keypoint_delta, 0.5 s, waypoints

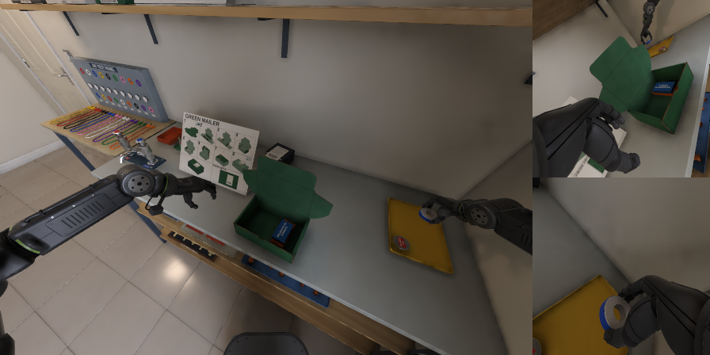R 581 540 352, 3 100 6, 29 -6 96, 51, tips 13 12 104, 20 79 107, 5 72 105, -8 35 47, -18 34 43. L -201 461 354, 14 99 10, -83 17 -53, 48, tips 13 -9 104, 18 -70 105, 3 -70 105, -11 -71 102, -23 -72 92. Base. Head 0 45. Camera 653, 0 71 71, 100 0 0

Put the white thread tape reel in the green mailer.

R301495427521498512464501487t500509499i500500500m500491499r500500500l501499501 L500500500496501497503499502t500501500i500500500m500500500r500500500l500500500
